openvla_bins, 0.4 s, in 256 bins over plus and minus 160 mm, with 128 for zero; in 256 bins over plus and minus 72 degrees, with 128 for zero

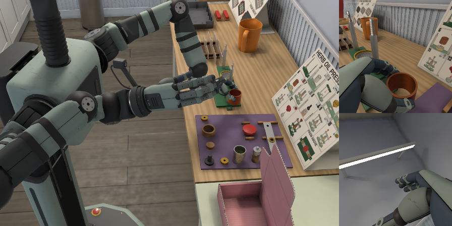R 60 -72 735, 87 -40 29, 40 21 -89, 81, tips 13 -10 103, 18 89 104, 3 90 105, -11 90 102. L 266 -76 1482, 75 60 27, -24 64 -73, 45, tips 13 -9 104, 20 -67 105, 5 -67 105, -8 -35 47. Base. Camera 1032, -1 -76 -65

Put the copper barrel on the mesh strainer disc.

128 128 128 128 128 128 255 128 128 128 128 128 128 128 128 128 128 128 128 91 75 154 128 126 126 97 128 128 128 128 128 128 128 128 128 128 128 128 128 128 128
